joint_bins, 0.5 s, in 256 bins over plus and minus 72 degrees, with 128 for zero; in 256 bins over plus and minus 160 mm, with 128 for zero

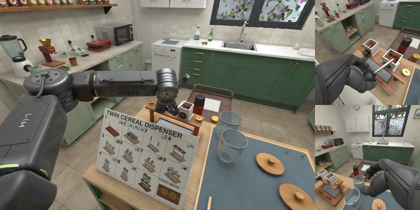R joints 75 56 -42 90 92 -68 43, 593 -241 453, 6 69 -72, 100 0 8, 26, tips 12 20 104, 20 58 105, 5 59 106, -8 34 55, -18 32 50. L joints 100 45 -98 104 67 -81 134, 585 171 283, 25 -44 -86, -47 -83 29, 27, tips 13 -18 104, 20 -59 106, 5 -57 105, -9 -36 47, -19 -35 43. Torso joints 850. Base. Head 25 36. Camera 134 36 655, 73 34 -59, 42 -91 0

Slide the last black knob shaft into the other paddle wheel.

126 144 130 134 123 129 118 82 128 128 128 128 128 128 128 128 128 128 128 128 128 128 128 133 104 96 106 145 135 146 40 128 128 128 128 128 128 128 128 128 128 128 128 128 128 128 128 128 128 128 128 128
